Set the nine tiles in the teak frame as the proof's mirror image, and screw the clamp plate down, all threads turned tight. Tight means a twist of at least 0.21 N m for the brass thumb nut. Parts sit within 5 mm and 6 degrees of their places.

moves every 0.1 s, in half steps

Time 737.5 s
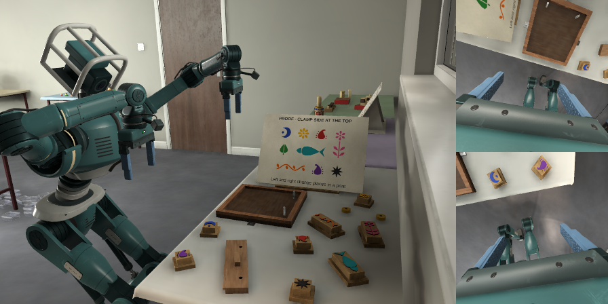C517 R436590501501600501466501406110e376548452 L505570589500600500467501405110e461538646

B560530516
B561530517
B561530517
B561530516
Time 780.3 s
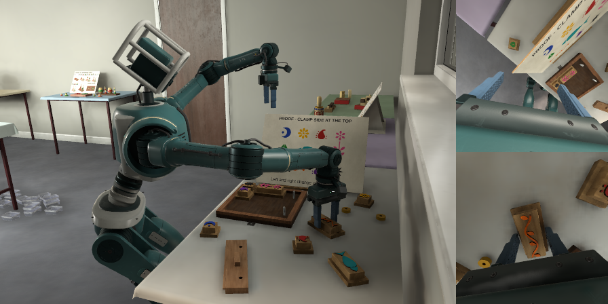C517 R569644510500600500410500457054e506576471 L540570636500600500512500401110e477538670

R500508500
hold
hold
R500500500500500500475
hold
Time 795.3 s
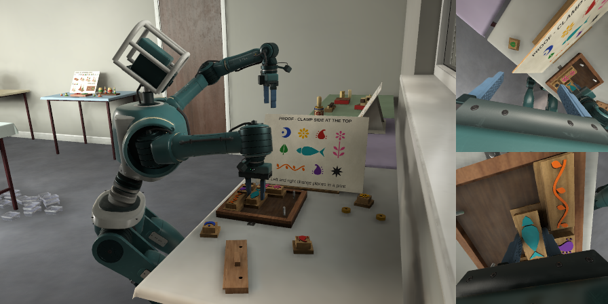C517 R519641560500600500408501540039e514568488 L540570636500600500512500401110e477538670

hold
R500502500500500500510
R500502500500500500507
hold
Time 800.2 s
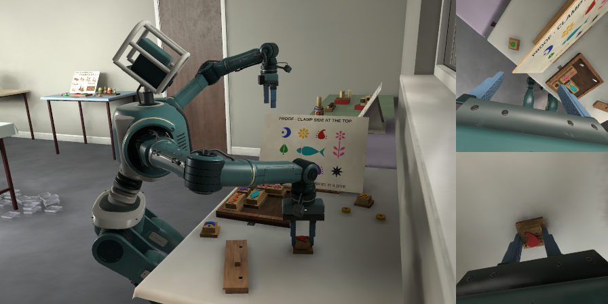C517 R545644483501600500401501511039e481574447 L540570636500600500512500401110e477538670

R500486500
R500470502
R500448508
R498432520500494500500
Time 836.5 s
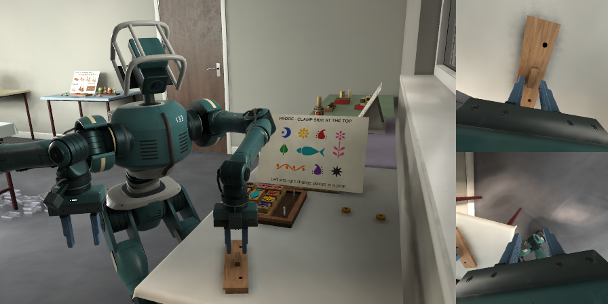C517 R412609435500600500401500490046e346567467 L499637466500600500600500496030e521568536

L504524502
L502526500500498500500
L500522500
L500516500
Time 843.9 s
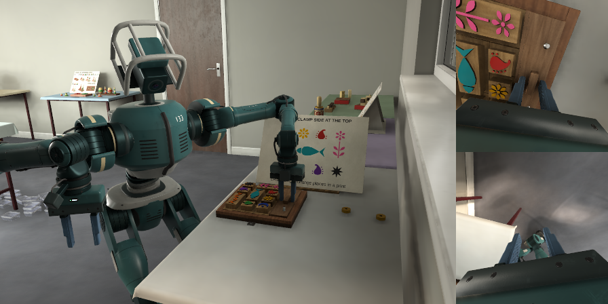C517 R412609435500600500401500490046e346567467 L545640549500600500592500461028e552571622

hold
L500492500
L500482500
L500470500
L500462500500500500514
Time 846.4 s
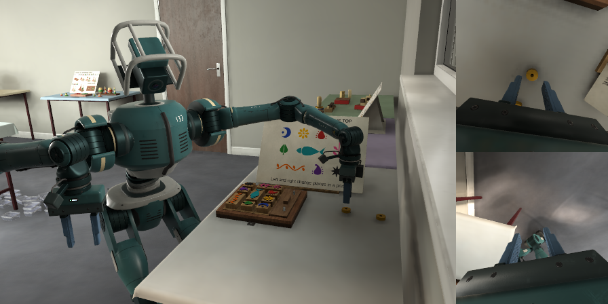C517 R412609435500600500401500490046e346567467 L594637539500600500539500592042e555569602

L496532500
L496542500
L498542500
L500532500
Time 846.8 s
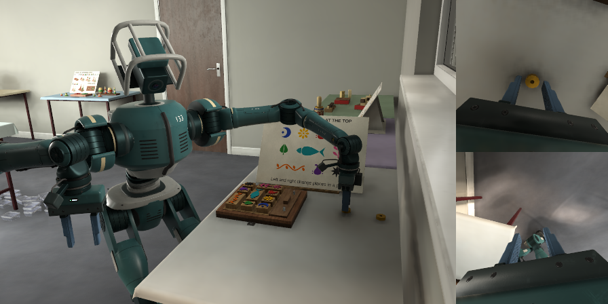C517 R412609435500600500401500490046e346567467 L593645539500600500539500592042e556572601

L500518500
L500508500
hold
hold
L500500498500500500475
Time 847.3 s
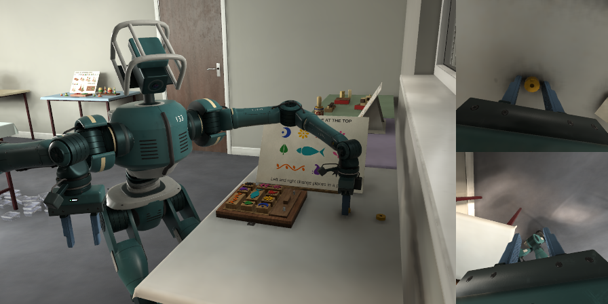C517 R412609435500600500401500490046e346567467 L593647539500600500539500592042e556573601

hold
L498500500
hold
hold
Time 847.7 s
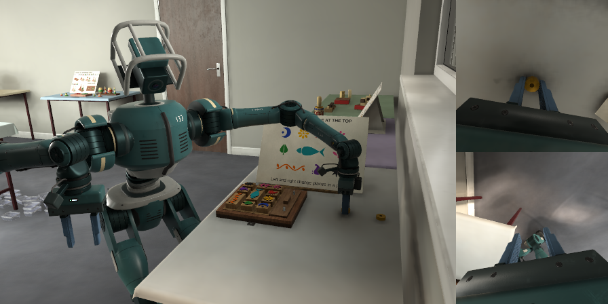C517 R412609435500600500401500490046e346567467 L593647539500600500539500592027e556573601

hold
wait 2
L502486500
L500468500e498480504
L496442498500498500500
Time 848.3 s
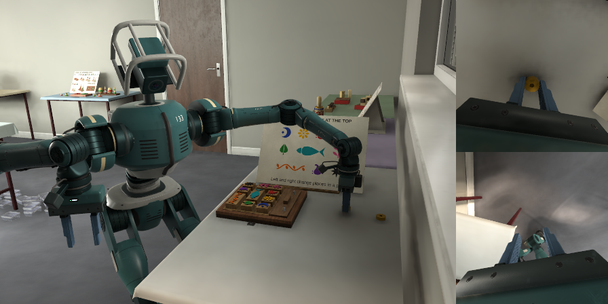C517 R412609435500600500401500490046e346567467 L593644539500600500539500592027e556571601

L488424498500490500500
L454424494500462502500
L416438491502434502500
L394464487502420500500
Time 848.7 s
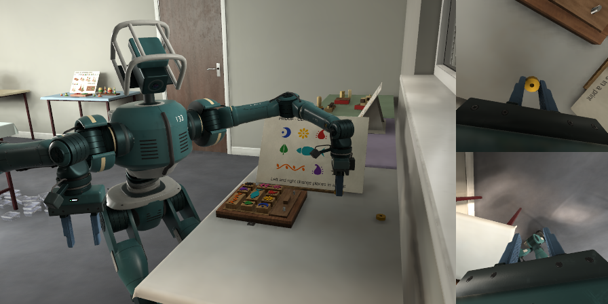C517 R412609435500600500401500490046e346567467 L583629538500600500513500599027e555565606

L386488487502416502500
L382500487500412502500
L380502485500412502500e498486498
L382506485500426502500e498482486
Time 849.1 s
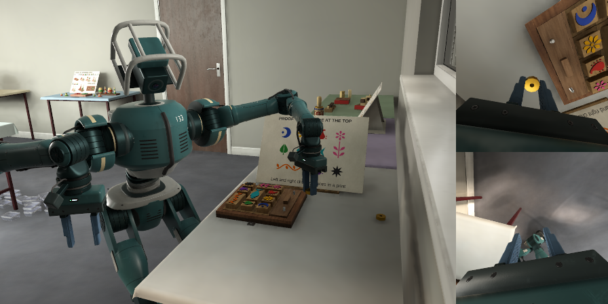C517 R412609435500600500401500490046e346567467 L558627535501600500450501587027e554563609

L388514487502446502500e500488478
L416524491502470502500e500494474
L450532494
L478526498500498502500
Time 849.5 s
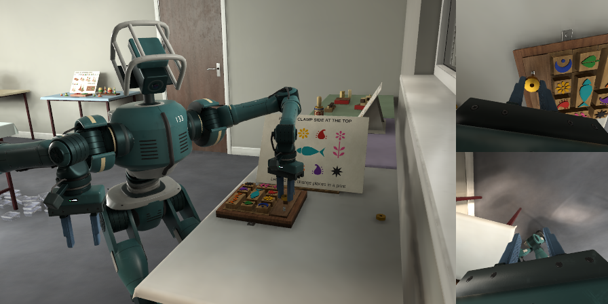C517 R412609435500600500401500490046e346567467 L540632532500600500430500571027e554561604

L494514500
hold
hold
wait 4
L502500502
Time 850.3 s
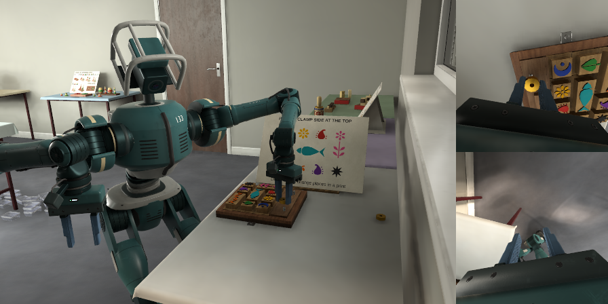C517 R412609435500600500401500490046e346567467 L539633532500600500429500571027e554562604

L502502502
L502502502
L502504502
L502506502
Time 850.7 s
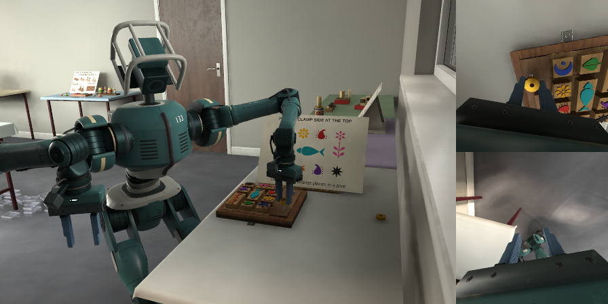C517 R412609435500600500401500490046e346567467 L540634533500600500429500571027e554562604

L500510502
L500510500
L500510500
L500510500
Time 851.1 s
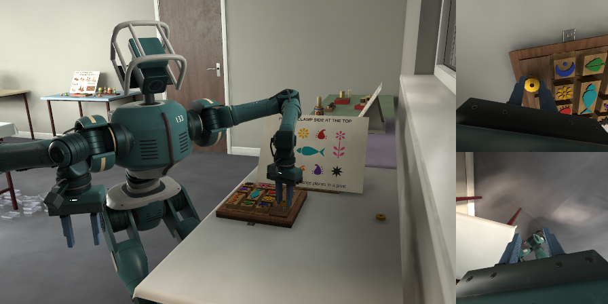C517 R412609435500600500401500490046e346567467 L540636533500600500429500571027e554563604

L500508500
L500506500
L500500500
hold
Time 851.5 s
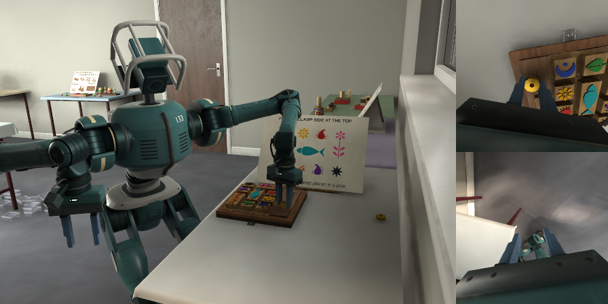C517 R412609435500600500401500490046e346567467 L540636533500600500429500571027e554563604

hold
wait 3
L500500500500550500500
L500500500498600500500
L500500500498616500500
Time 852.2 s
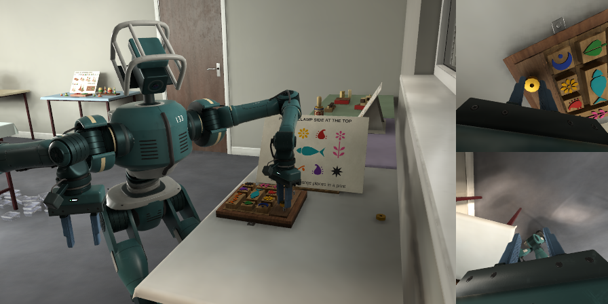C517 R412609435500600500401500490046e346567467 L540636533500600500460500592027e554564604

L500500500500616500500e500500498
L500500500500616500500
L500500500498618500500
L500502500498618500500e500502502
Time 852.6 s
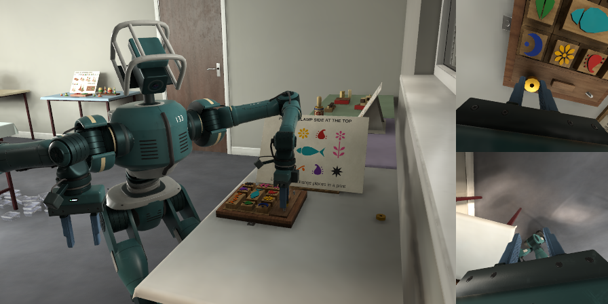C517 R412609434500600500401500490046e346567467 L540636533500600500545500589027e555565605

L500502500498618500500
L500502500500618500500
L500502500500618500500e500500496
L498502500498618500500
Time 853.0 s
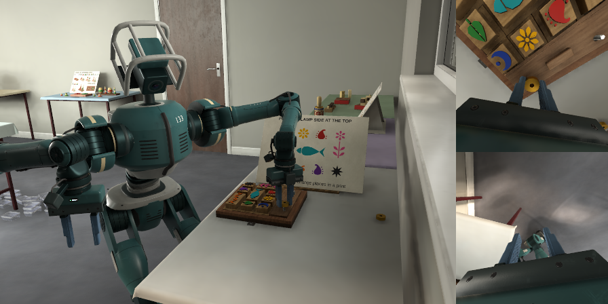C517 R412609435500600500401500490046e346567467 L540636533500600500598500520027e555565604

L498502500498618500500
L500502500500616500500
L500502500500616500500e500500498
L500502500498618500500
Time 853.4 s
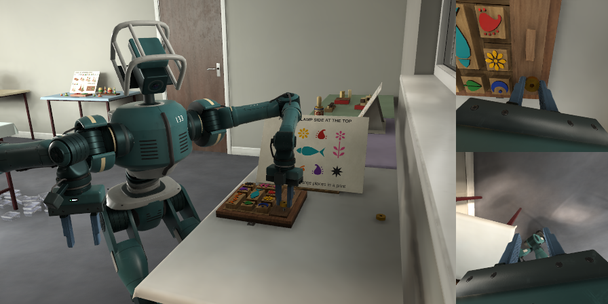C517 R412609435500600500401500490046e346567467 L540636533500600500578500437027e555566605

L500502500498618500500
L500502500500618500500e500500496
L500502500500618500500
L500502500500618500500
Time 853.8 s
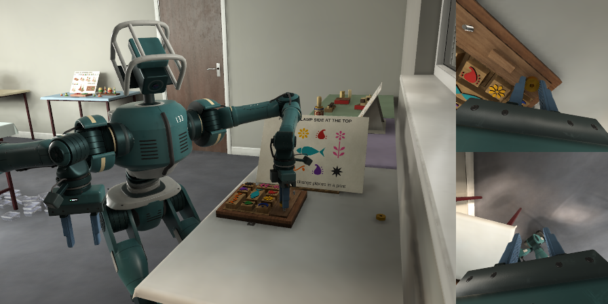C517 R412609435500600500401500490046e346567467 L540636533500600500499500400027e555566605

L502502502498618500500e500504502
L502502500498618500500
L500502500500618500500
L500502500500618498500e500500498
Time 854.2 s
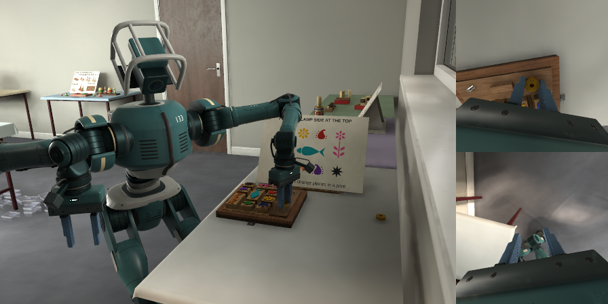C517 R412609435500600500401500490046e346567467 L540636533499600500422500438027e555568605

L500502500498610500510
L500502500500568500509
L500502500500524500500
hold
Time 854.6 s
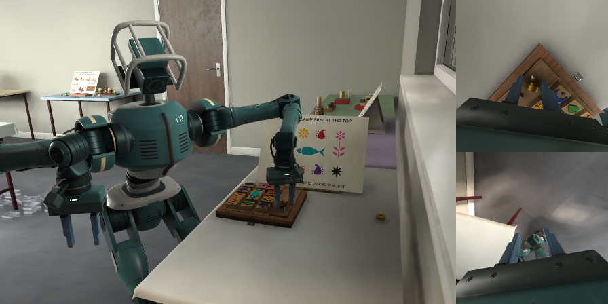C517 R412609435500600500401500490046e346567467 L540637533500600500401500486036e555568605

L500500500500492500500
L500500500500452500500
L500500500500410500500e500496500
L500500500502390500500
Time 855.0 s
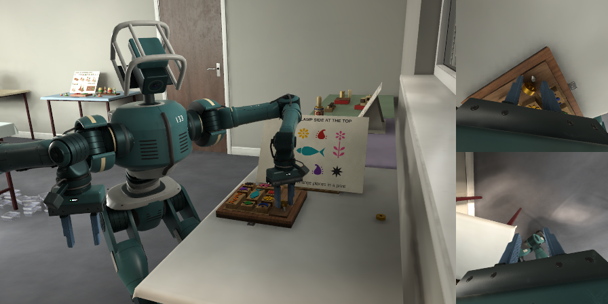C517 R412609435500600500401500490046e346567467 L540637533500600500412500453036e555568605

L500500500502386500500
L500502500500386500500e498492498
L500500500500388500500
L500498500500388500500
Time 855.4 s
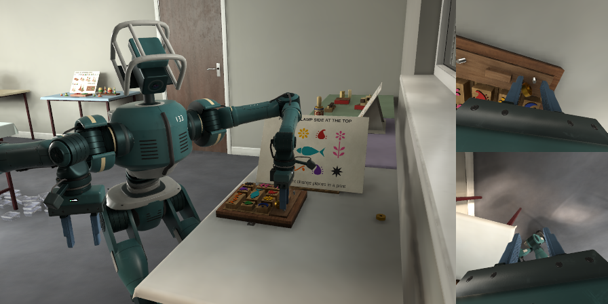C517 R412609435500600500401500490046e346567467 L540637533500600500478500403036e555566605

L500500500500386502500
L500500500500386502500
L500500500502388500500e500496500
L500500500502388500500
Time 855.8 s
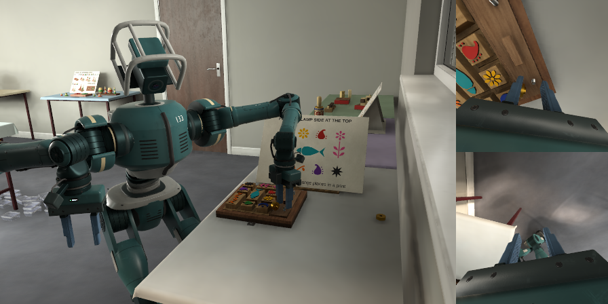C517 R412609435500600500401500490046e346567467 L540637533500600500559500419036e555567605

L500500498502386500500e500492500
L500500500502386500500
L500500500500388500500
L500500500500388500500e500498502
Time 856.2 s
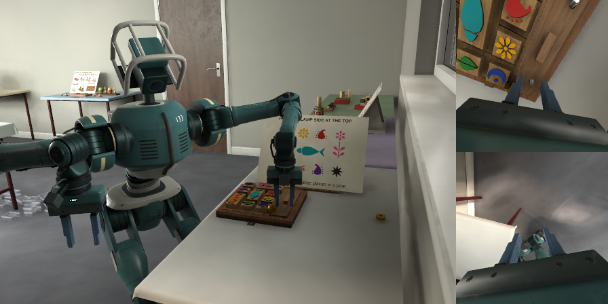C517 R412609434500600500401500490046e346567467 L540637533500600500600500492036e555566605

L500500500500388500500
L500500500502388500500e498490496
L500500500502388500500
L500498498500386500500
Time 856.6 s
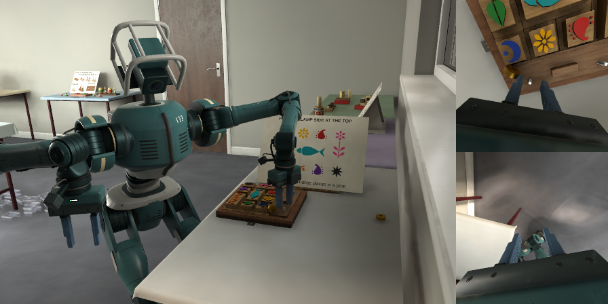C517 R412609435500600500401500490046e346567467 L540637533500600500572500570036e555565604

L500500500500386500500
L500500502502388500500
L500500500502396500482e500492500
L500500500500434500500
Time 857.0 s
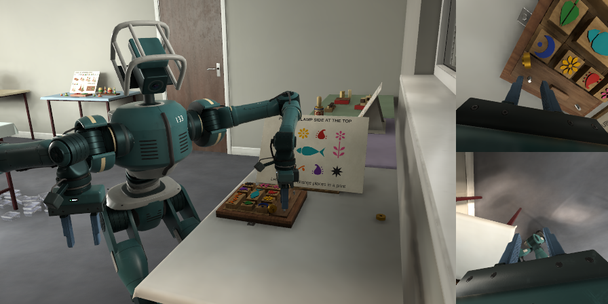C517 R412609435500600500401500490046e346567467 L540637533500600500496500600034e555564604

L500500500500476500500
hold
L500500500500508500500
L500500500500548500500
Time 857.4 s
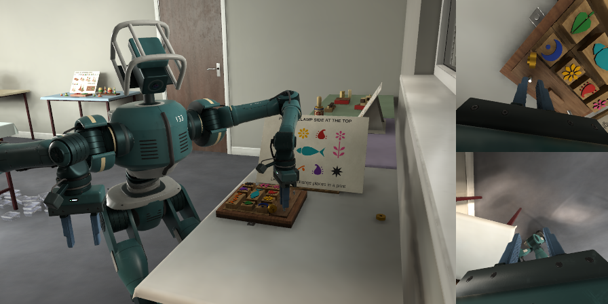C517 R412609435500600500401500490046e346567467 L540637533500600500488500599018e555564604

L500500500500590500500
L500500500498610500500e500502502
L500500500498614500500
L500500500500614500500
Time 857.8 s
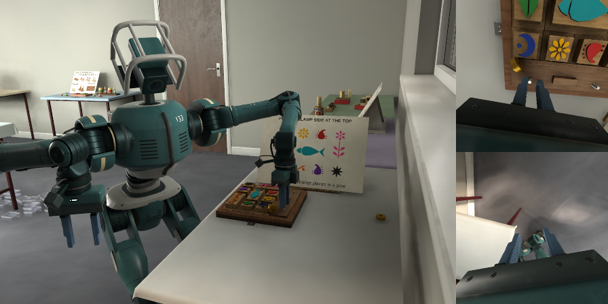C517 R412609435500600500401500490046e346567467 L540637533500600500560500580018e555565605

L500502500500612500500e500500498
L500502500498612500500
L498500500498614500500
L500500500500614500500
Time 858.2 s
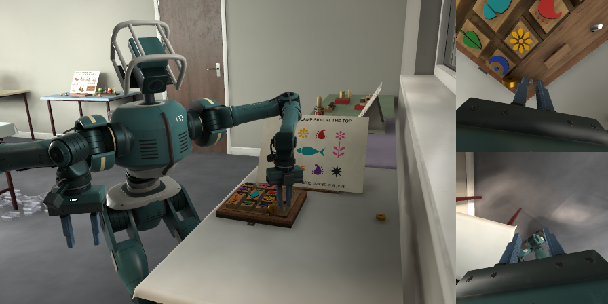C517 R412609435500600500401500490046e346567467 L540637533500600500600500507018e555566605

L500500500500612500500e500498500
L500500500498612500500
L500500500498612500500
L500500500498612500500
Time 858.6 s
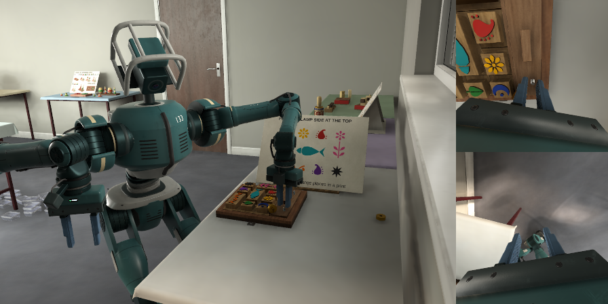C517 R412609435500600500401500490046e346567467 L540637533500600500571500430018e555566605

L500500500500614500500e500498498
L500500500500614500500
L500500500498612500500
L500502500498612500500e500502502
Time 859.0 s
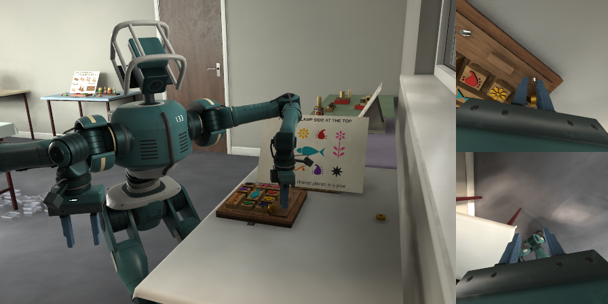C517 R412609434500600500401500490046e346567467 L540637533499600500493500400018e555567605

L500500500498614498500
L500498500500614498500
L502500500500612500500e500500498
L502502498500612500500
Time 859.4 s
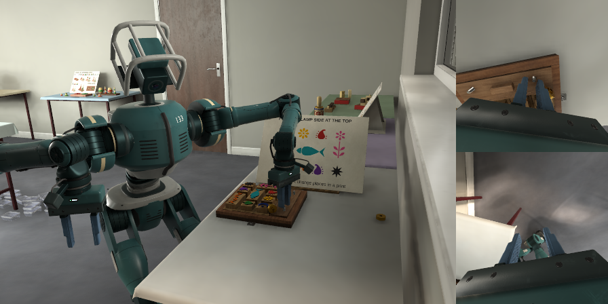C517 R412609435500600500401500490046e346567467 L540637533500600500420500440018e555567605

L500500500498604500500
L498500500500566500500
L500500500500524500500
L500500500
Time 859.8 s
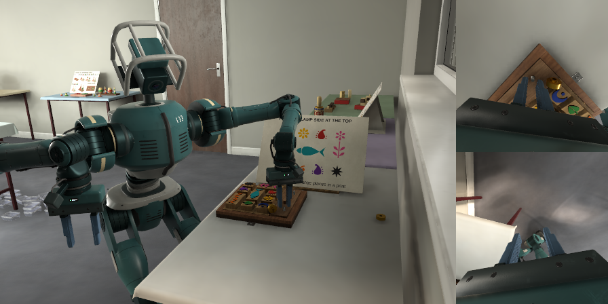C517 R412609435500600500401500490046e346567467 L540637533500600500401500487018e555568605

hold
L500500500500498500518
hold
hold
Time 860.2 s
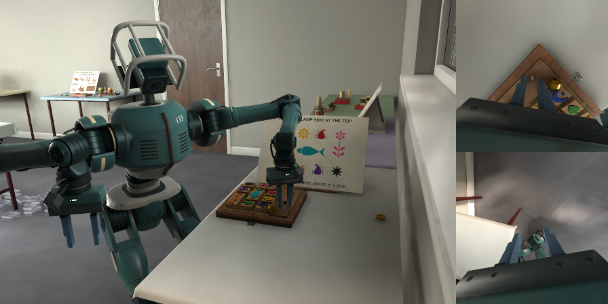C517 R412609435500600500401500490046e346567467 L540637533500600500401500486027e555568605

hold
L500500500500492500500
L500500500500454500500e500496500
L500500500502412500500
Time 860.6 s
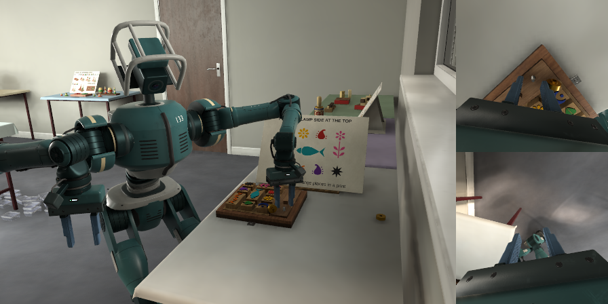C517 R412609435500600500401500490046e346567467 L540637533500600500404500471036e555568605

L500500500502392500500e500494500
L500500500500388500500
L500500500500390500500
L500500500500390500500e500498502
